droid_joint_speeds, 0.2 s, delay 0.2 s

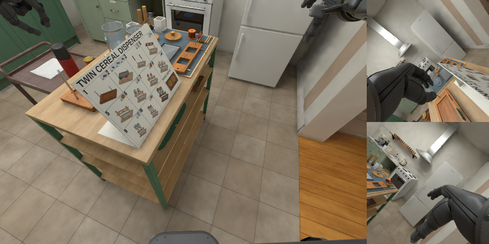R joints -20 120 30 116 54 -49 77, 571 -328 384, 49 -9 -87, 85 -15 50, 81, tips 13 -11 103, 20 89 104, 5 90 105, -8 34 56, -18 33 50. L joints 114 73 -91 96 102 -52 -9, 572 331 382, 36 -11 -93, -79 50 -36, 16, tips 13 -25 105, 20 -53 105, 5 -54 106, -8 -34 55, -18 -33 50. Torso joints 779. Base. Head -2 52. Camera 127 -3 561, 61 -2 -79, -4 -100 0

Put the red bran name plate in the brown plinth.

[-0.01, 0.02, 0.01, 0.00, 0.00, 0.00, 0.02, 0.00, 0.000, 0.000, 0.000, 0.000, 0.000, 0.000, 0.000, 0.000, 0.000, 0.000, 0.000, 0.000, 0.000, 0.000, 0.000, -0.01, 0.00, 0.00, -0.02, 0.02, 0.00, -0.03, 0.79, 0.000, 0.000, 0.000, 0.000, 0.000, 0.000, 0.000, 0.000, 0.000, 0.000, 0.000, 0.000, 0.000, 0.000, 0.000, 0.000, 0.063, -0.095, 0.12, 0.00, 0.00]
